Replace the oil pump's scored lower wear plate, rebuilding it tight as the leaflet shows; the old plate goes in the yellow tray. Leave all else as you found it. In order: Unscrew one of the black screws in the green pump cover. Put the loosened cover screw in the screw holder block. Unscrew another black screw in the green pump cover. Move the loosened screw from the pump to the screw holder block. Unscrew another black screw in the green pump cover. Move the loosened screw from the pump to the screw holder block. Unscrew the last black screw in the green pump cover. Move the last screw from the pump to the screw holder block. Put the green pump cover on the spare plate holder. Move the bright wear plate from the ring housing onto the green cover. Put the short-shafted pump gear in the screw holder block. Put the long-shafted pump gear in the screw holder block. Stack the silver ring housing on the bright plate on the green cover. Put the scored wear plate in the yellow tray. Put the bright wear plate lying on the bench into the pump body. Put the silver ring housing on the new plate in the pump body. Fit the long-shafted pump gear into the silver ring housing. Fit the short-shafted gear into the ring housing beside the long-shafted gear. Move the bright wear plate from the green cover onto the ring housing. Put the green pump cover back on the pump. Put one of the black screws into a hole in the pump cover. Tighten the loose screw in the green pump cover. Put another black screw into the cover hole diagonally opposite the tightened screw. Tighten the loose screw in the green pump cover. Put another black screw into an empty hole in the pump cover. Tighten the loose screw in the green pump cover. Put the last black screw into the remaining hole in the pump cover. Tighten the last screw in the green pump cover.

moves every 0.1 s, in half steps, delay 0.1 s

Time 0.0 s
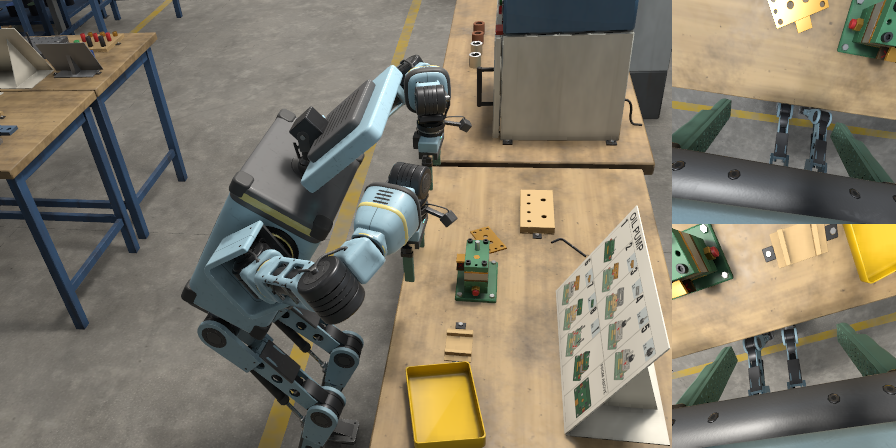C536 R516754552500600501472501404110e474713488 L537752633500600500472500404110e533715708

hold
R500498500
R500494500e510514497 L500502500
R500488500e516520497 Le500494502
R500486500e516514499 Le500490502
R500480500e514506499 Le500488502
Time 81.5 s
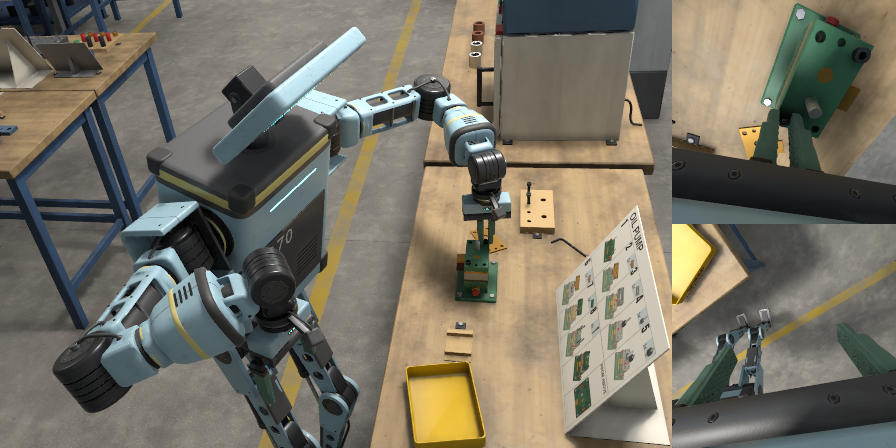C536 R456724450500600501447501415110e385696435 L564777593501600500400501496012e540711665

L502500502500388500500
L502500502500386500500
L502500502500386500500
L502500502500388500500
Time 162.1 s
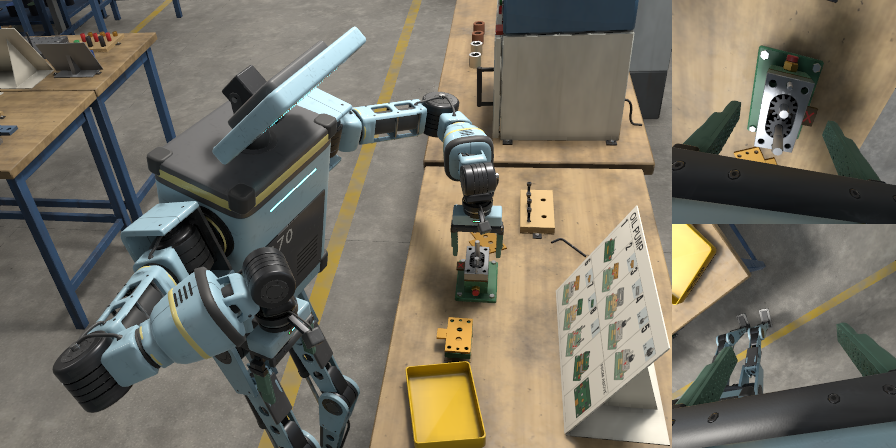C536 R456724451500600501447501415110e385696435 L556777580500600500402500521091e544719656

hold
L500512498500500498460
L500526498500500498460e500502496
L498528500500500500460
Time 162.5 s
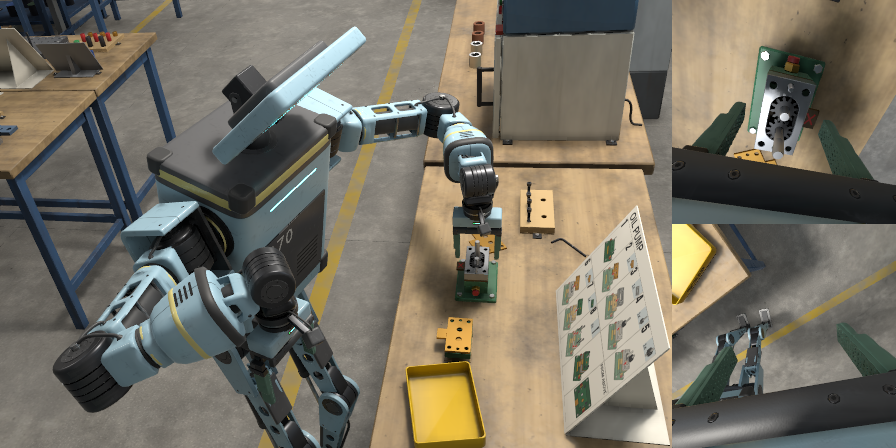C536 R456724451500600501447501415110e385696434 L556779580501600500402501521074e544720656

L500520500500500500460
L500514500500500500472
hold
hold
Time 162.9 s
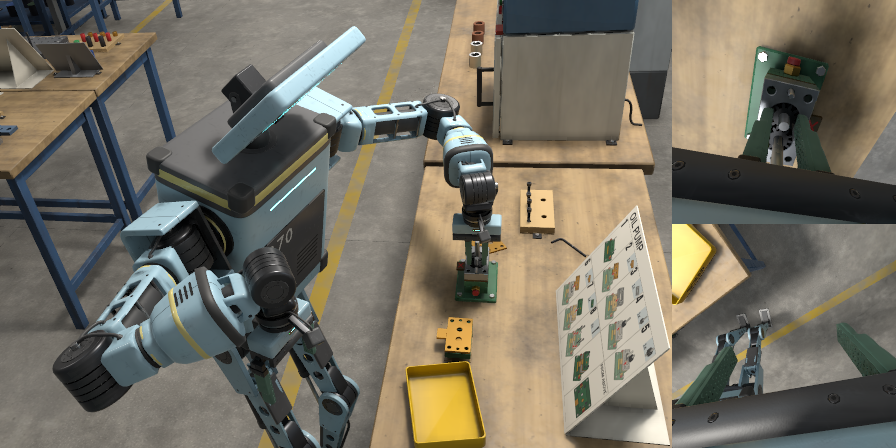C536 R456724451500600501447501415110e385695435 L556783580501600500402501521024e544720655

hold
L500500500500500500476
hold
hold
hold
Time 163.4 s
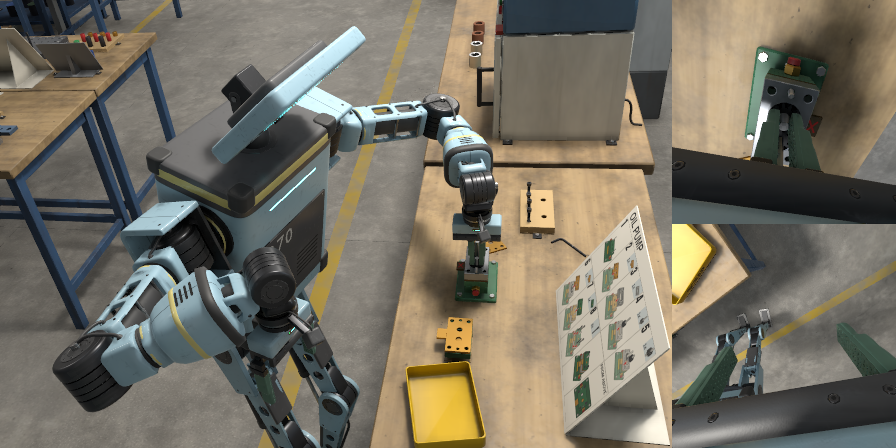C536 R456724451500600501447501415110e384695435 L556782580501600500402501521011e544720655

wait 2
L500480500
L500460500
L500448500
L500448500
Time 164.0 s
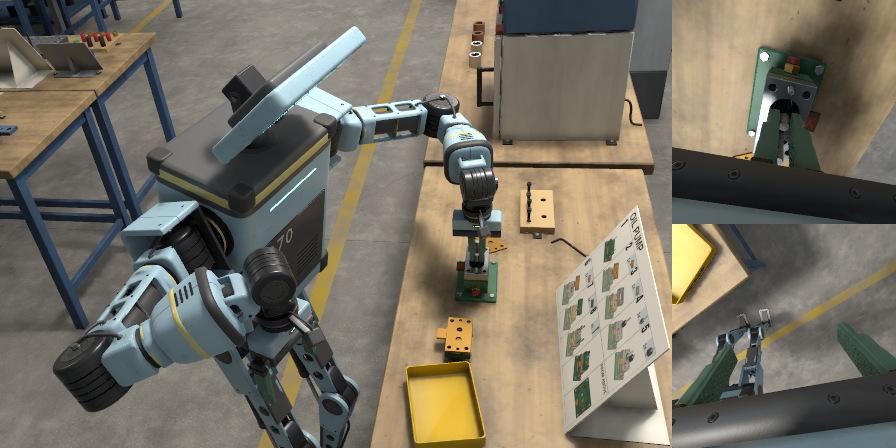C536 R456724451500600501447501415110e384695435 L556777580501600500402501521011e544718656

L500444500
L498446500
L500444500
L504444506
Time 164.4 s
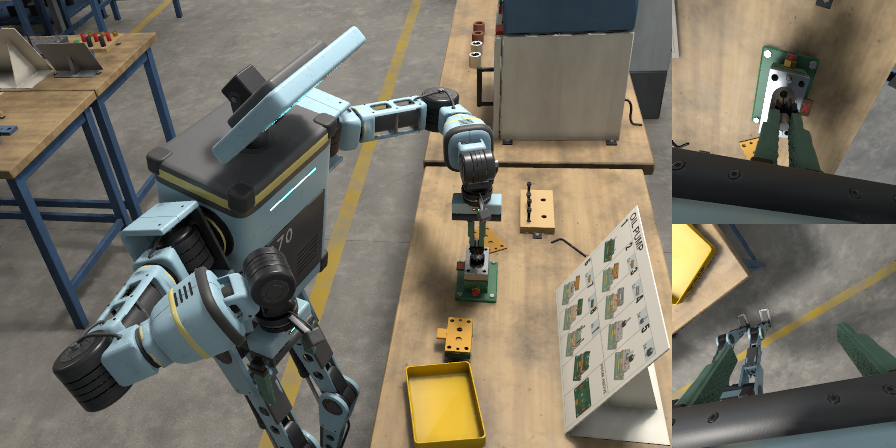C536 R456724451500600501447501415110e384695435 L556766580501600500402501521011e545715656

L524452531
L546466557
L559486575
L565504582
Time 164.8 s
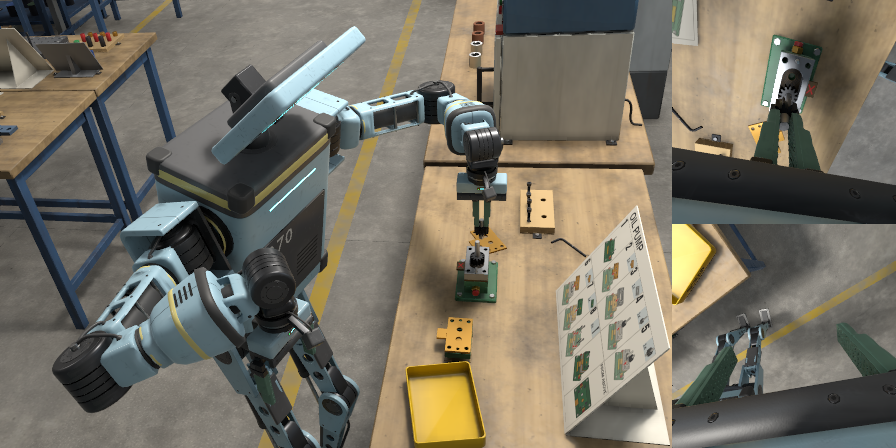C536 R456724450500600501447501415110e384695435 L561756586501600500402501521011e543711660

L565516584e471490550
L565518582
L565516582
L565516584
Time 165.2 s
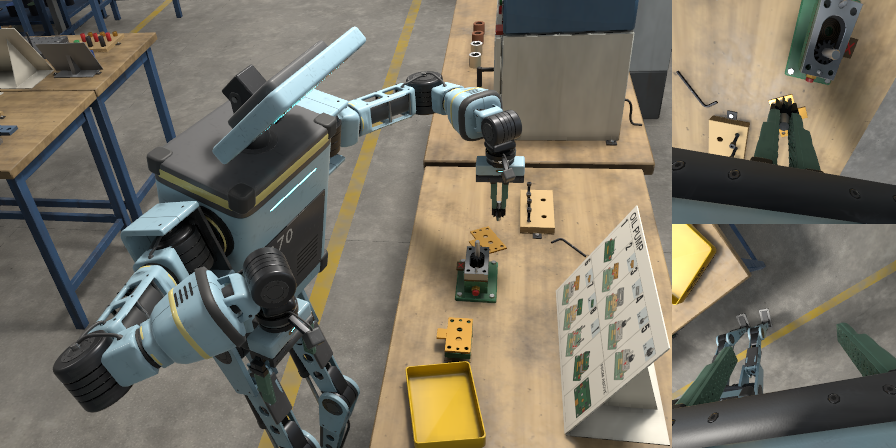C536 R456725451500600501447501415110e385696435 L575759605500600500402500521011e537710671

L565520584500500500500
L567520582
L567518582
L567516582500500498500
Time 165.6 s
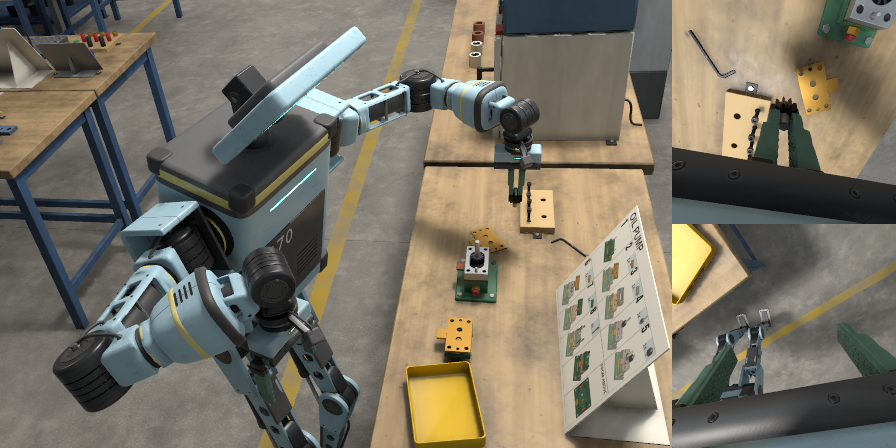C536 R456724451500600501447501415110e385696435 L590763624500600500402500521011e533710675

L565518584
L565520584
L565524580e517502479
L565530576
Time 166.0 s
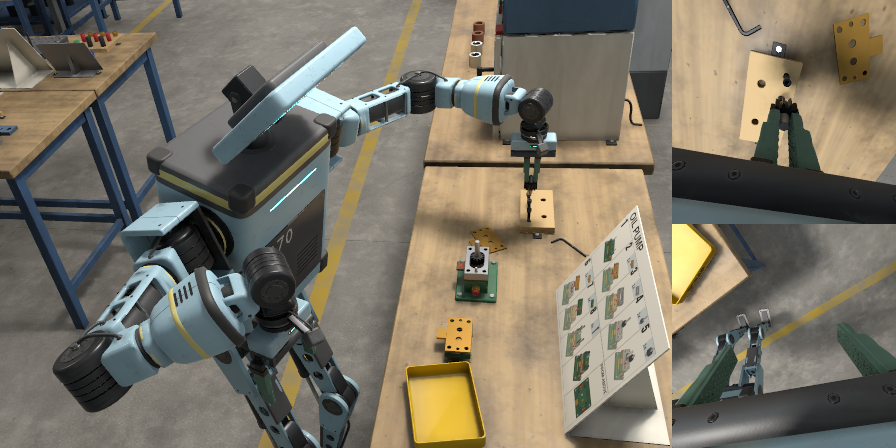C536 R456724451500600501447501415110e385696435 L604767643500600500402500521011e534711674

L554542563500500498500
L539554546
L524554527
L511542509
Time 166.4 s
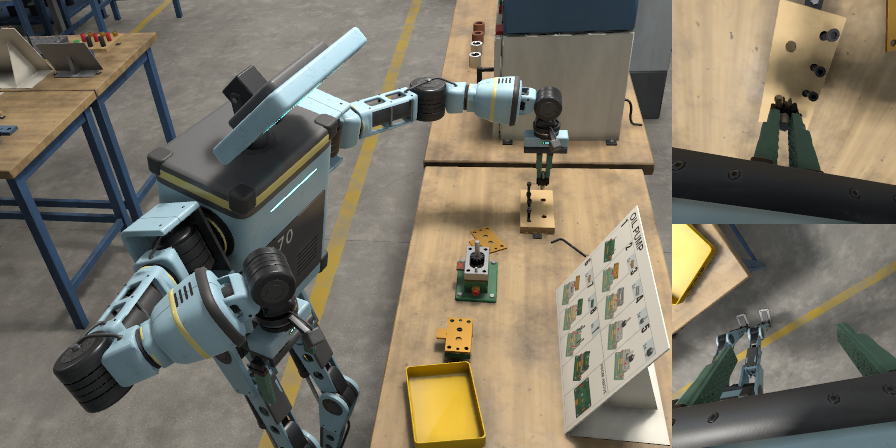C536 R456724451500600501447501415110e385696434 L615776657500600499402500522011e539714667

L502524500
hold
hold
hold
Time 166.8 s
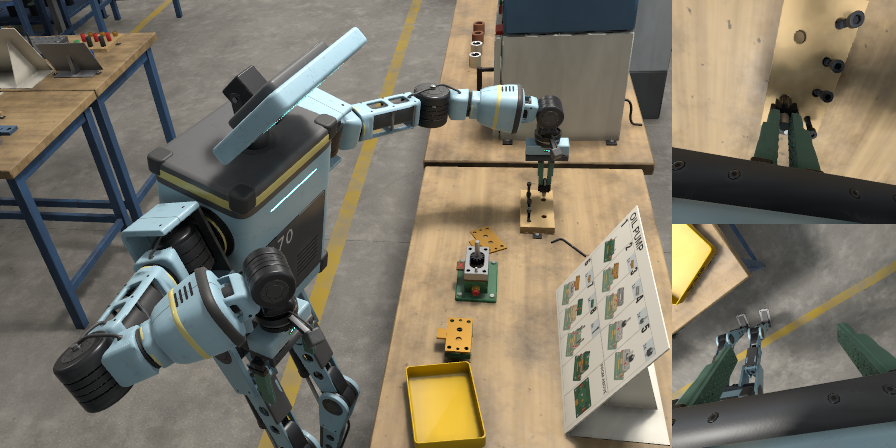C536 R456724451500600501447501415110e385696434 L616782659500600500402500522011e540716665

L500500498
L500502496502500502500
L500508496
L500516498
L498524500
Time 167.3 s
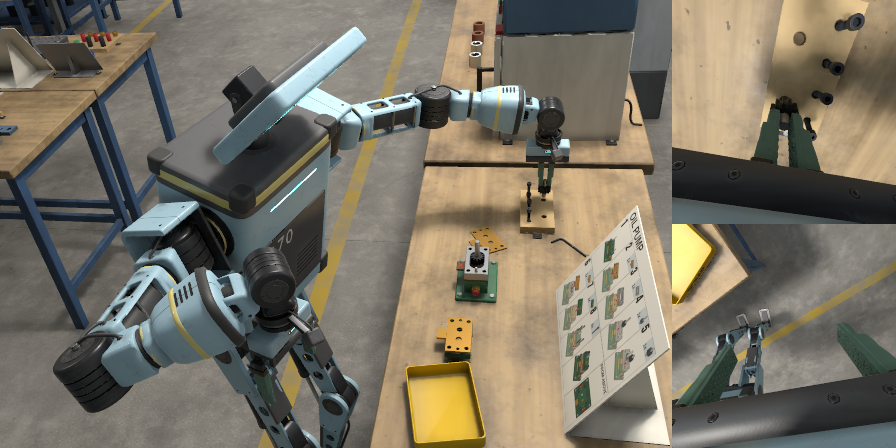C536 R456724451500600501447501415110e385696434 L616783658499600501402499522011e541717664

L500526500
L500524502
L500520500
L500512498
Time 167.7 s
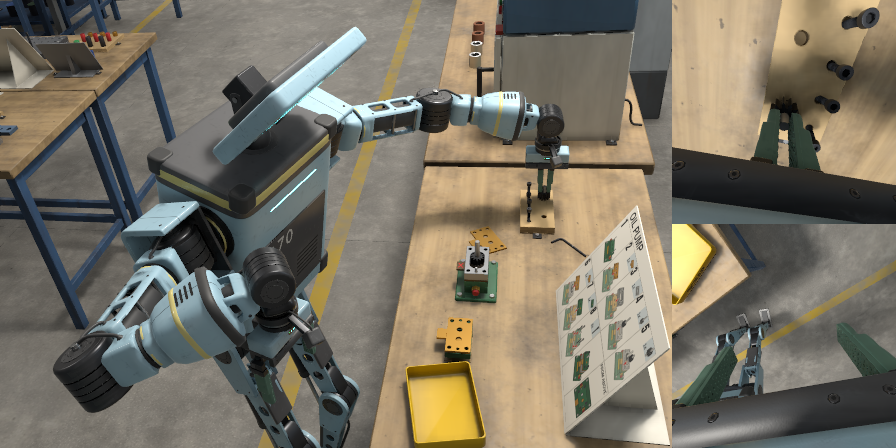C536 R456724451500600501447501415110e385696434 L616789658499600501402499522011e541719662

hold
hold
hold
L500500500500500500513
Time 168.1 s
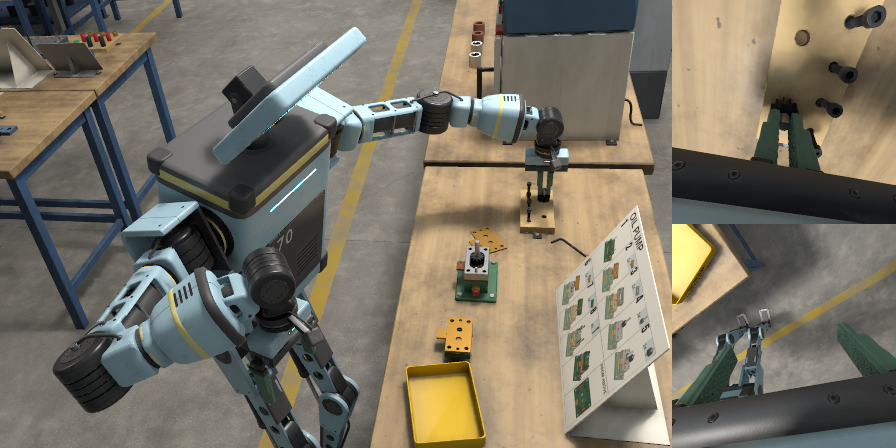C536 R456724451500600501447501415110e385696434 L616790658500600501402499522011e541720662

L500496500
L500476502
L496456496
L478448475
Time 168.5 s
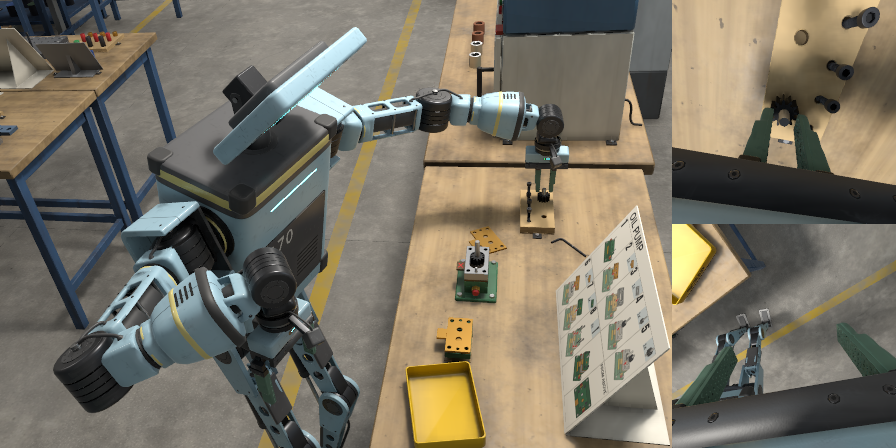C536 R456724451500600501447501415110e385696434 L616787658500600501402499522024e541719663

L459454452
L442464433
L433476422e474480538
L429482416e482482527
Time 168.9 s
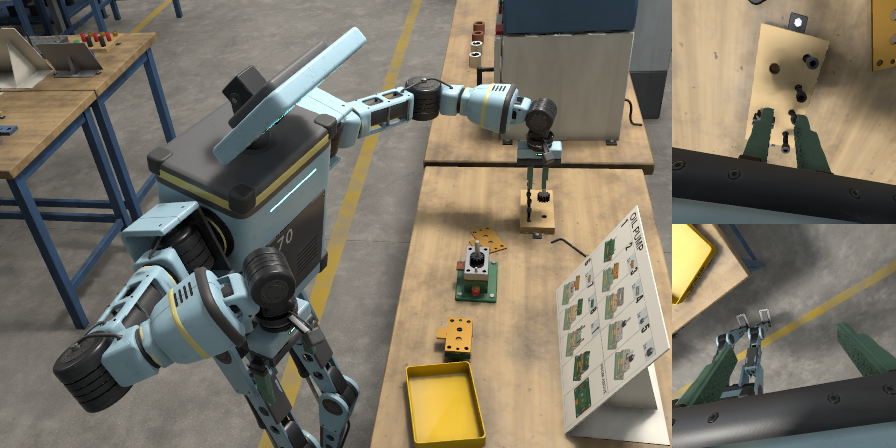C536 R456724451500600501447501415110e385696434 L604777644501600501402500522024e534713674

L429482416498500502500
L429482416
L429480416
L429482416
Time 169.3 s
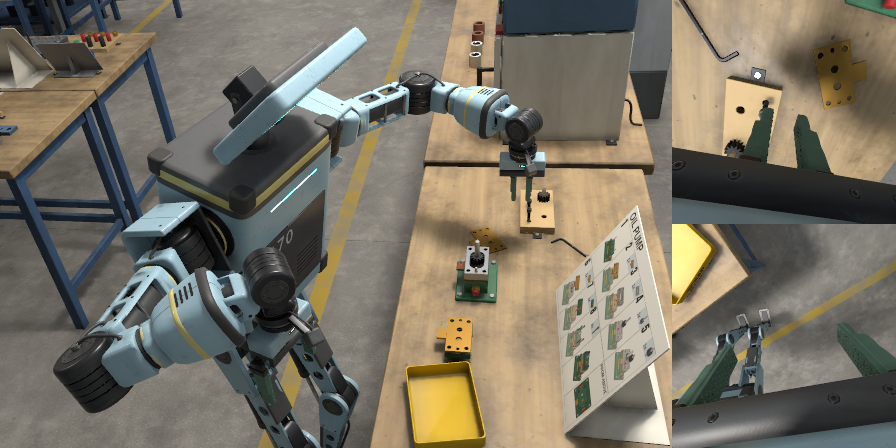C536 R456724451500600501447501415110e385696434 L589773626501600501402501522024e532712677

L429482416
L429482416
L429482416
L431482416e522500469
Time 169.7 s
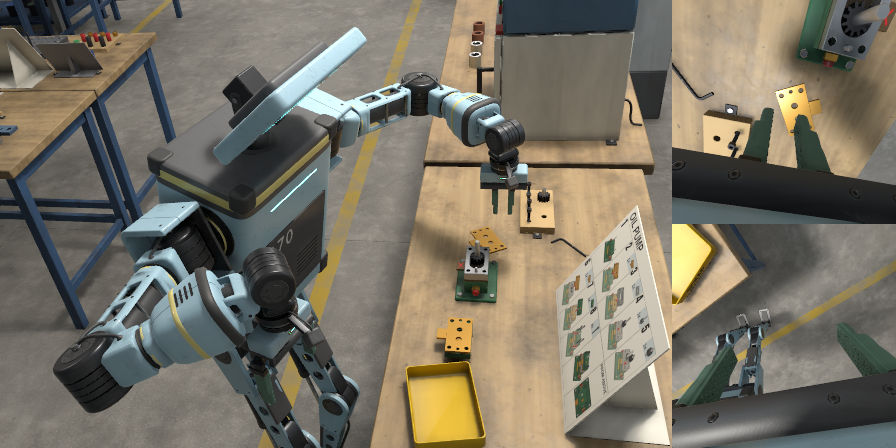C536 R456724451500600501447501415110e385696434 L576769610501600500402501521024e534712675

L431484418
L435486424
L444496433
L463510456
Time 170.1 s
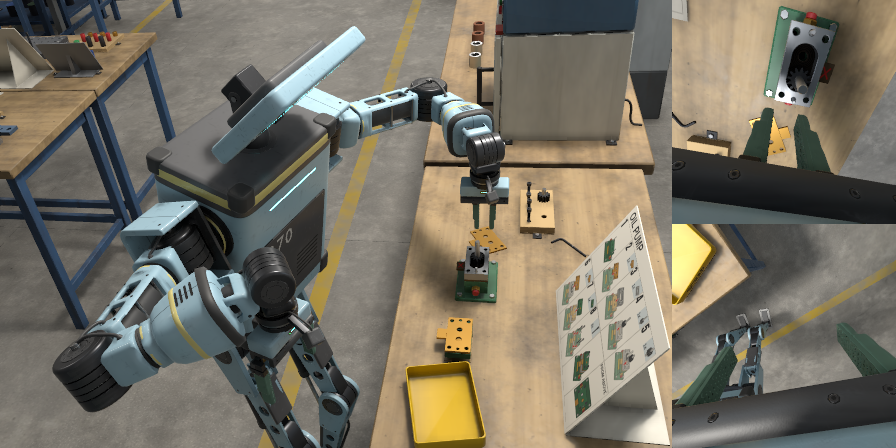C536 R456725450500600501447501415110e385695435 L560766590501600500402501521024e540714664

L481524477
L492520493
hold
hold
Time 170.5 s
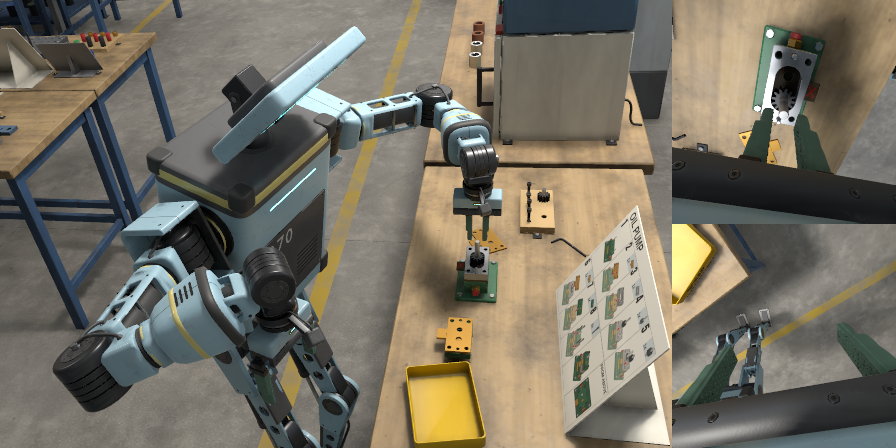C536 R456724451500600501447501415110e385695435 L558769587500600500402500521024e541715662

hold
L502518500502500500500
L502536500
L500538500
L500528500
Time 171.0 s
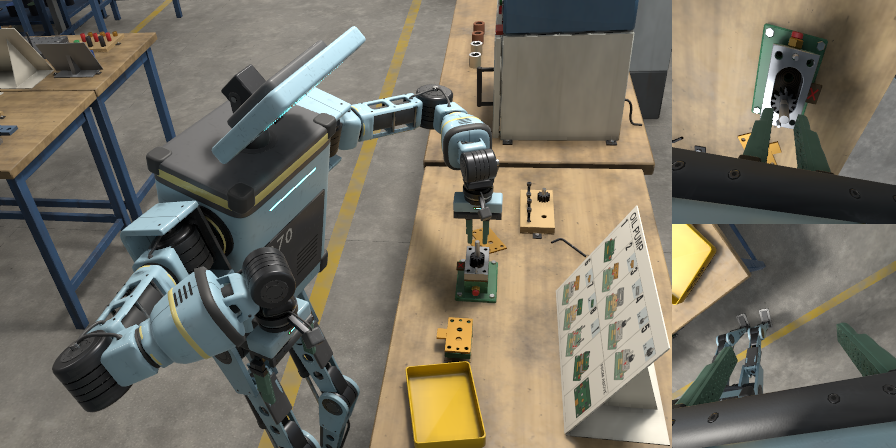C536 R456724451500600501447501415110e384695435 L558773587500600501402500521024e541717662

L500514500
L500504500
hold
hold
L500500500500500500476
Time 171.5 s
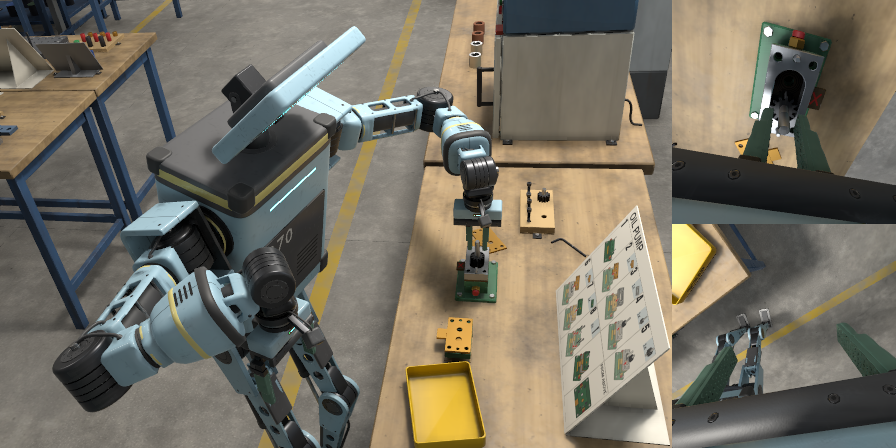C536 R456724451500600501447501415110e384695435 L558777587500600501402500521024e541718662

hold
hold
hold
hold
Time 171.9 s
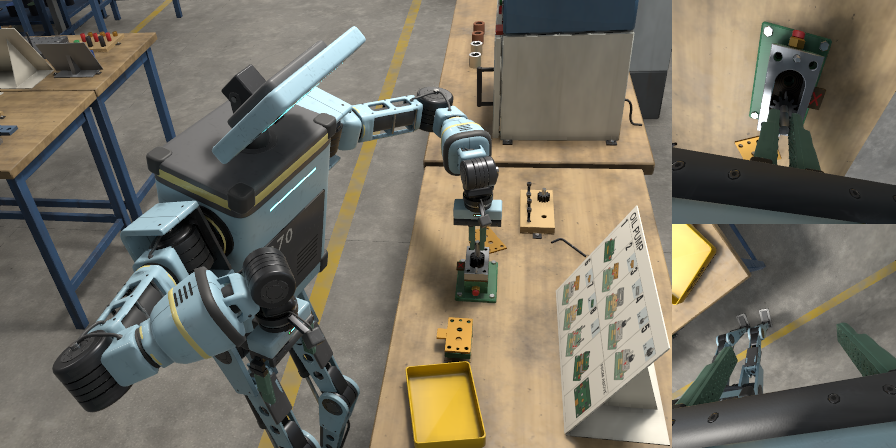C536 R456724451500600501447501415110e384695435 L558777587500600501402500521011e541718662

hold
L500478500
L500456500
L500444500e504474502
L504440504
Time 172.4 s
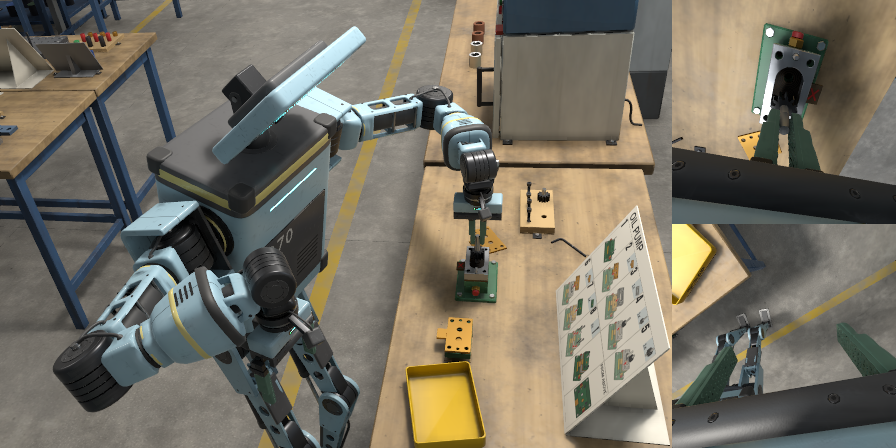C536 R456724451500600501447501415110e385696434 L558770587500600500402500521011e542715662

L521438521
L540444538
L560470556
L574494570
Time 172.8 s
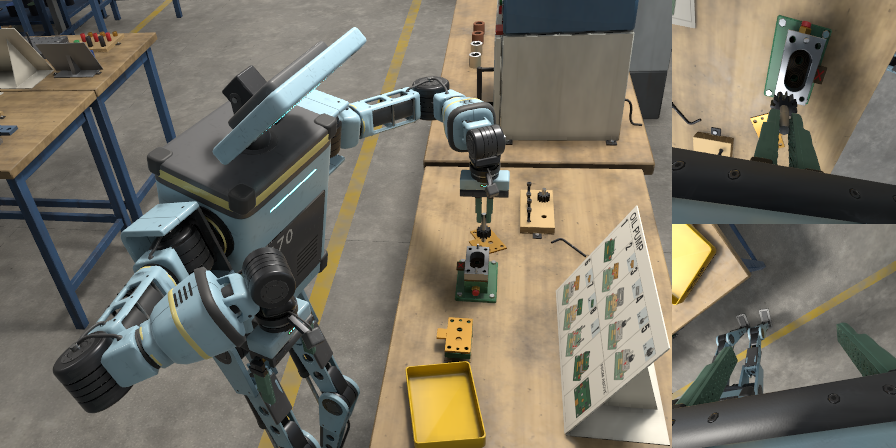C536 R456724451500600501447501415110e385696434 L566759595500600501402500521011e540711666

L581508575
L581510575
L581510575500500498500
L581510575
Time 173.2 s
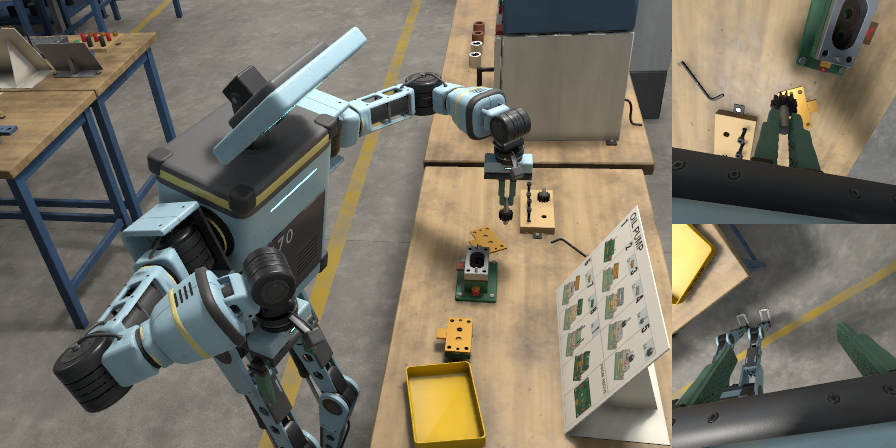C536 R456724451500600501447501415110e385696434 L584761612500600500402500522011e536711672

L581512575500500498500
L581512573e502496496
L581514573e509496487
L578522569
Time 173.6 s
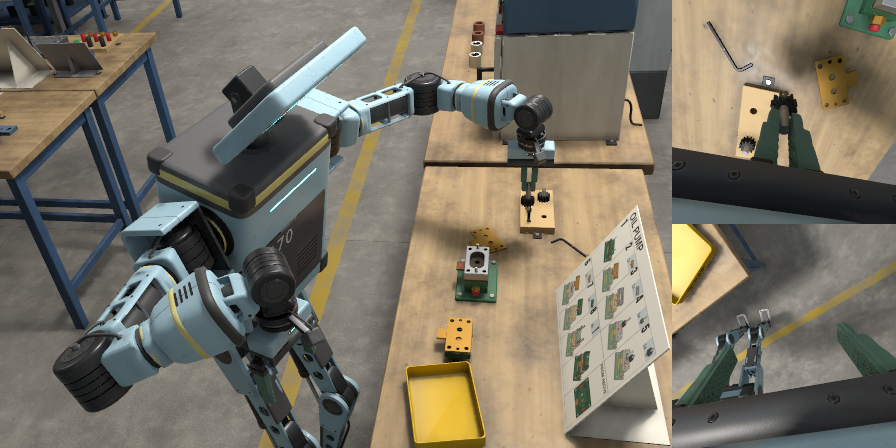C536 R456724451501600501447501415110e385696435 L599763627500600500402500522011e536711672

L562544556500500500500
L544556539
L525556520500500498500
L510546507
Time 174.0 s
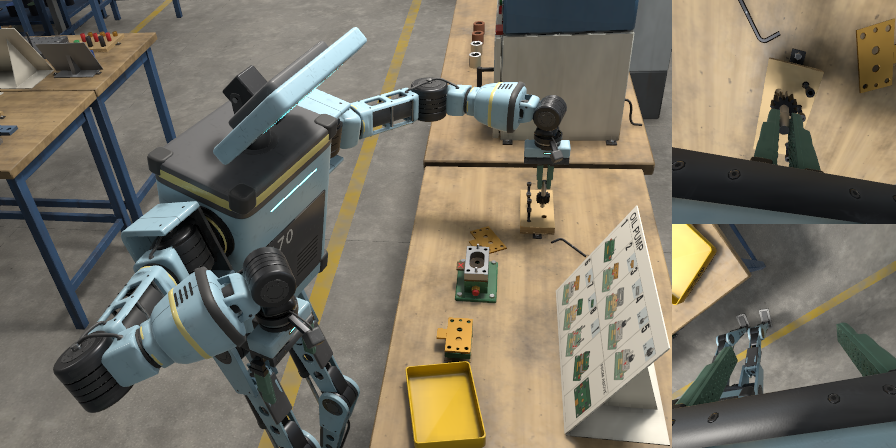C536 R456724451500600501447501415110e385696434 L611775639499600500402499522011e539714666

L502524500
L500506498
hold
L500500500
hold
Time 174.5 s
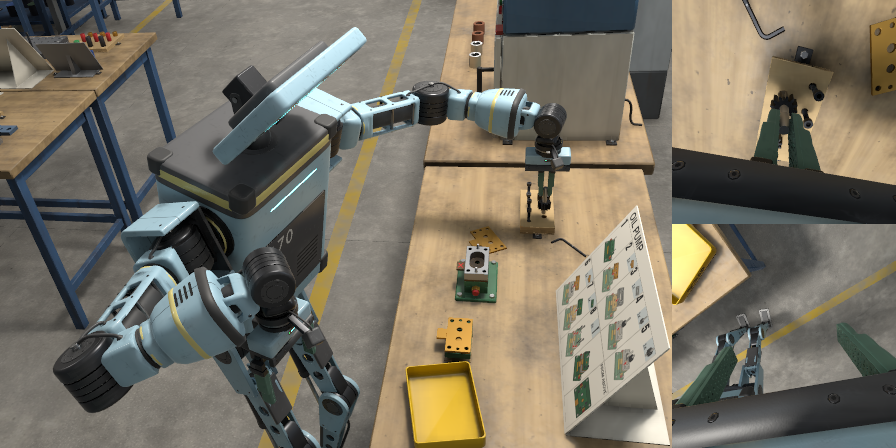C536 R456724451500600501447501415110e385696434 L611778639500600500402500522011e540715666

L502500498502500500500
L504500496504500502500
L502506498
L500514500
L500522500
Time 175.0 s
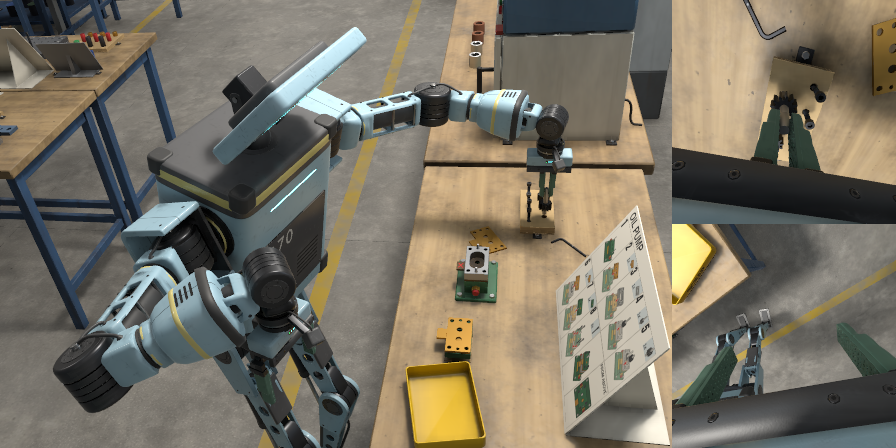C536 R456724450500600501447501415110e385696434 L612779639499600502402499522011e541716664

L500526500
L500526500
L500520500
L500510500
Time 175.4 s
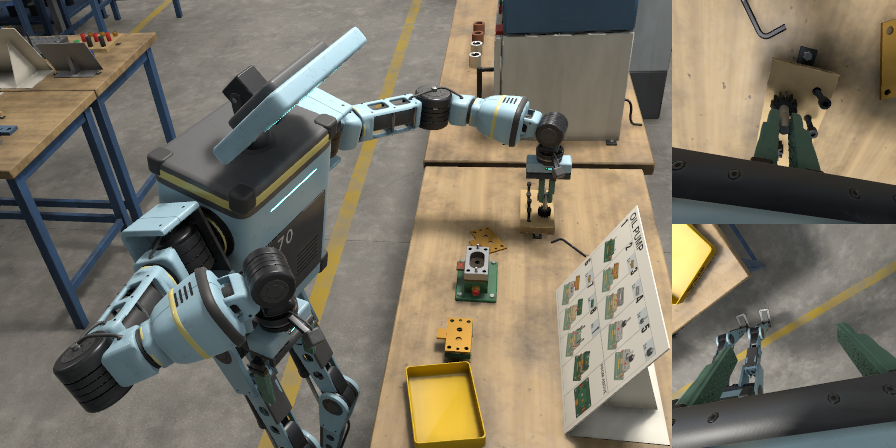C536 R456724451500600501447501415110e385696434 L612784639499600502402499522011e541718663

hold
hold
hold
L500502500500500500540
L500498500500500500540
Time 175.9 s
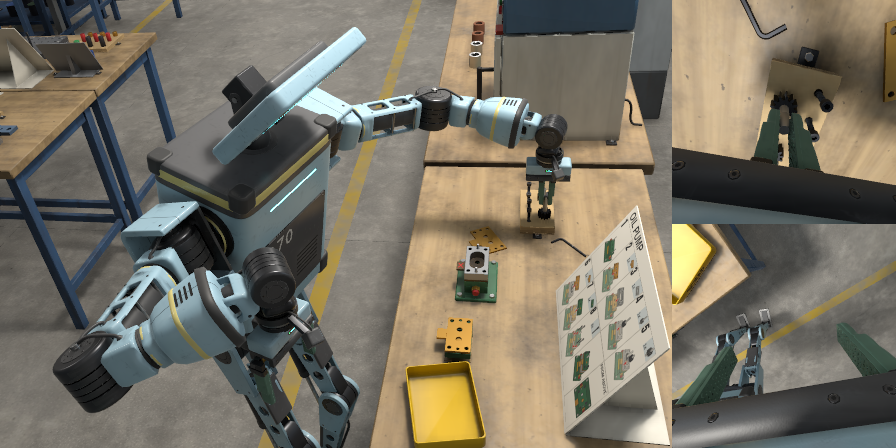C536 R456724451500600501447501415110e385696434 L612785639500600502402499522011e541718663

L500480500500500502540
L496460498500500500540
L483450483500500500527
L464450466
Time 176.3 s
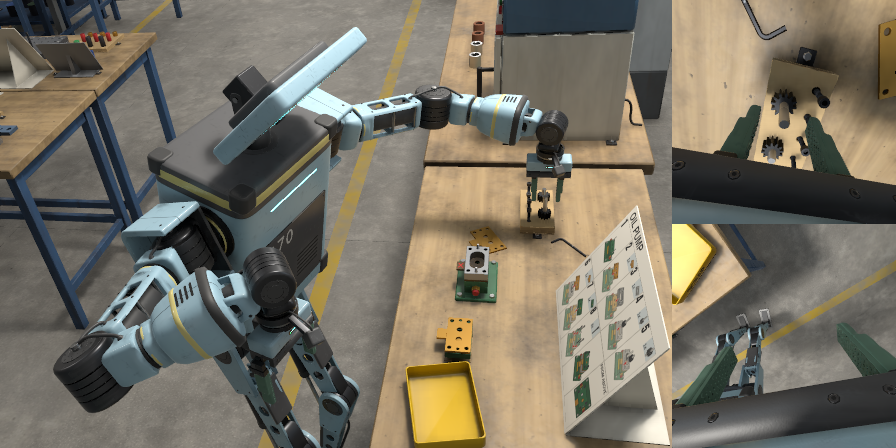C536 R456724451500600501447501415110e385696434 L612781638499600501402499522051e540717664

L445466445e485482525
L430488432e484488525
L421498425e489496517
L421500425e493500510
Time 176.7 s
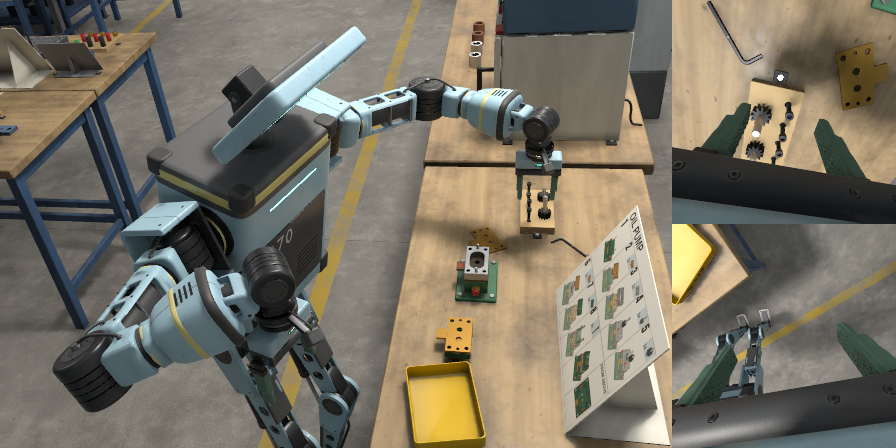C536 R456724451500600501447501415110e385695435 L601773627500600501402500522071e537713669

L423498425e498500502
L421500425
L421500425
L423500425498500500500
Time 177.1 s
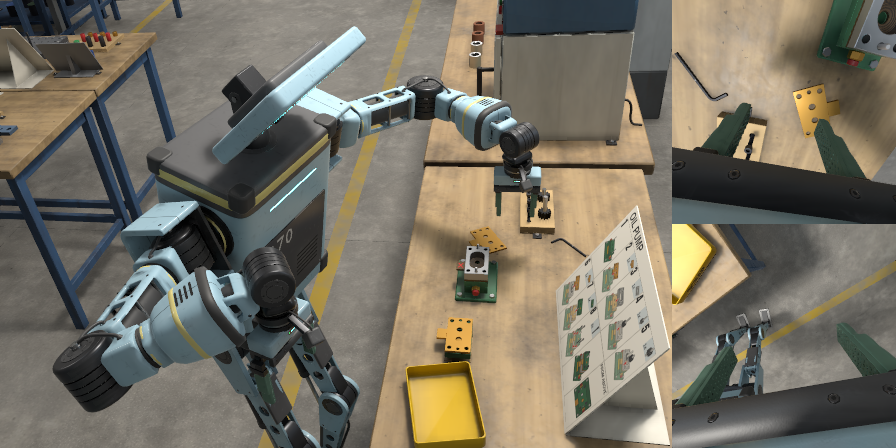C536 R456724451500600501447501415110e385695435 L582773608500600501402500522071e537714669

L423500425
L425500424
L430502430
L438508440e518508465
